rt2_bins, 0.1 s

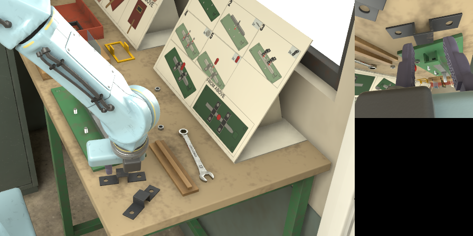R 378 -1 962, 10 35 -93, -97 25 -1, 34. Camera 111 -741 1667, 36 72 -60, 90 -43 2

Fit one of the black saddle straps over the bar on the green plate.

0 129 130 123 128 128 128 135
